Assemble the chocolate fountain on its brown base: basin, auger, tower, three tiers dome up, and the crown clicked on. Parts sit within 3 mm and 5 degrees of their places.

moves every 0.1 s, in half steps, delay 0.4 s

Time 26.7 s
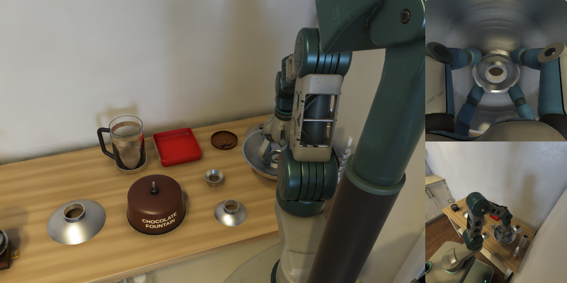C540 R555703476500600500442500582062t500459657i541500657m500540657r459500657e555588424

R397480458
R399480458
R399482460
R397480460
R397480460
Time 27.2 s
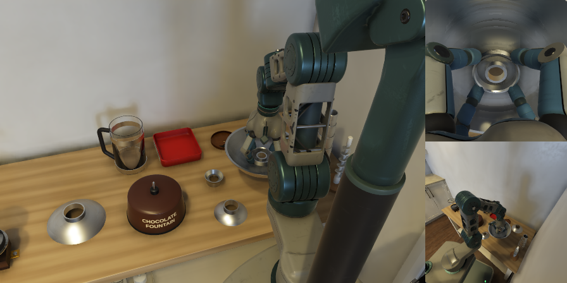C540 R539695469501600500442500582062t500459657i541500657m500540657r459500657e548585413

R397480460500500502500
R399480460
R399480460
R399480458
R399482458
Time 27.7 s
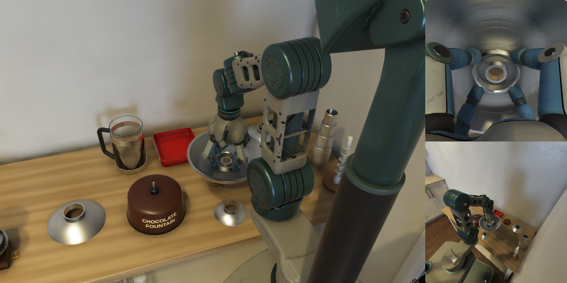C540 R512691458501600500442500582062t500459657i541500657m500540657r459500657e538585404

R399480460
R399482462
R405488462
R433506472
R464522485
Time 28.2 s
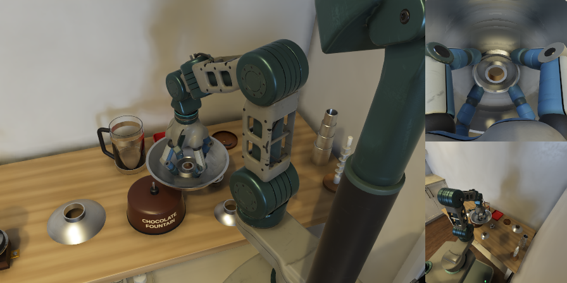C540 R485686447500600500443500582062t500459657i541500657m500540657r459500657e527585400

R488520496
hold
R502498500
hold
hold
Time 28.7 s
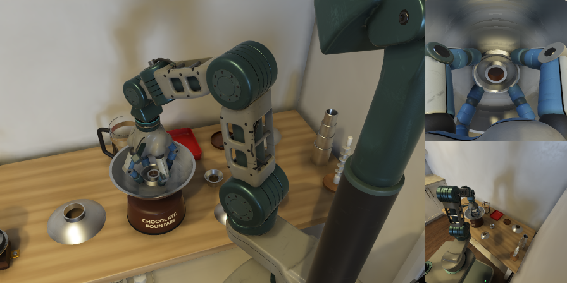C540 R464686439501600500442500582062t500459657i541500657m500540657r459500657e514586400

hold
R500510500
R500524502
R500532502
R502532500
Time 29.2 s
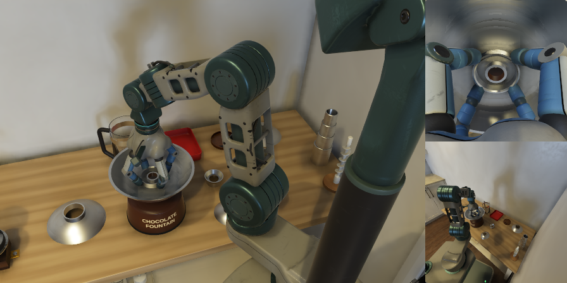C540 R464687438500600500442500582062t500459657i541500657m500540657r459500657e514586400

R502526500
R502520500t500524491
R500516500
R500514498
R500514500
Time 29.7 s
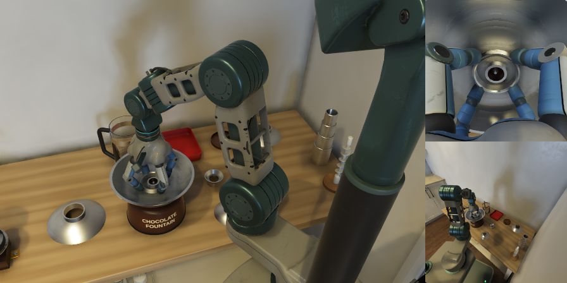C540 R464694439500600500442500582062t500459657i541500657m500540657r459500657e511587402

R500512500
R500506500
hold
hold
R500502500t500512497i480500494m500480494r520500494
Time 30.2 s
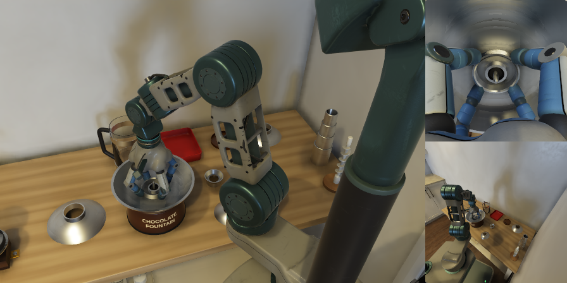C540 R464699439500600500442500582062t500459657i541500657m500540657r459500657e509588404

Rt500500501i501500500m500501500r501500500
Rt500498500i502500500m500502500r498500500
Rt500496500i504500500m500504500r496500500
Rt500491500i509500500m500509500r491500500
Rt500490500i509500500m500510500r490500500
Rt500494500m500507500r493500500
Ri503500500m500503500r497500500
hold
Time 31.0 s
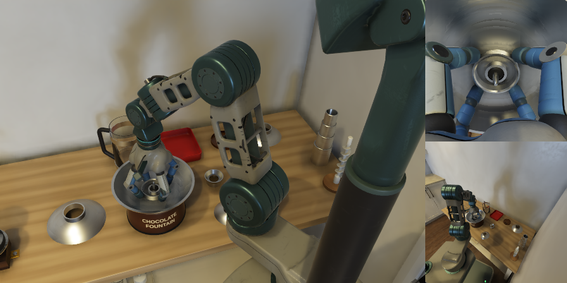C540 R464700439500600500442500582068t500456657i544500657m500543657r457500657e508589405

Rt500501500
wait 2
R500478500
R502454500t500506500i494500500m500494500r506500500
R510436502500504500500t500512500i488500500m500488500r512500500
R524434505500510500500t500512500i488500500m500488500r512500500
R556450511500518500500t500512500i488500500m500488500r512500500
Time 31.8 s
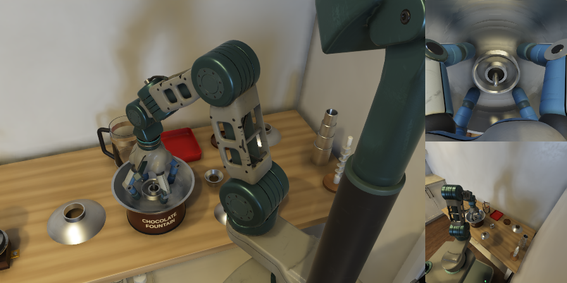C540 R464700439500600500442500582084t500448657i552500657m500551657r448500657e508589405

R588468518498522500500t500512500i488500500m500488500r512500500
R606480522498524500500t500502499i497500499m500497499r503500499
R607484524500524498500t500510497i485500495m500484495r516500495
R606484522500524498500t500501499i498500499m500497499r503500499
R606484520500524498500t500511497i485500495m500485495r515500495
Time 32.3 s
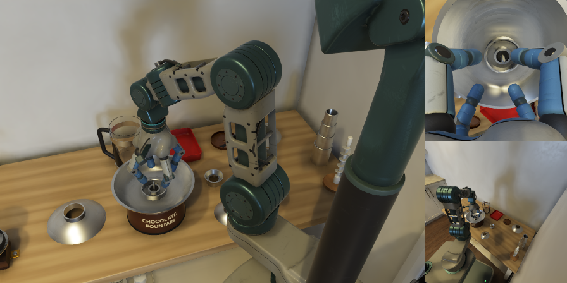C540 R470686440500600501448499586059t500461657i540500657m500540657r460500657e519586399

R608484522500524500500t500500502i501500503m500502503r498500503
R606484522498524500500t500504499i493500498m500493498r507500498
R606484522498524498500t500495502i506500503m500506503r494500503
R606484522500524498500t500497501i504500502r496500502
R606484522500524498500t500497502
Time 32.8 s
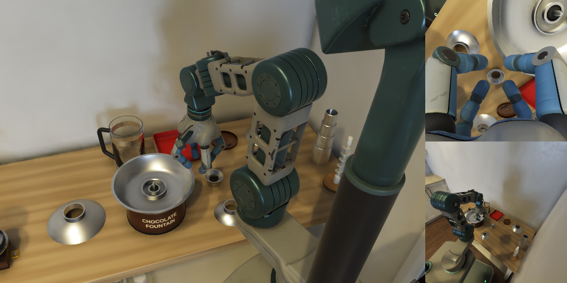C540 R495681445500600500466499594038t500471656i529500655m500528655r472500655e535585392

R606484522500524498500
R606484522500524498500
R606484522500524498500
R606484522500524500500
R606484522500524500500
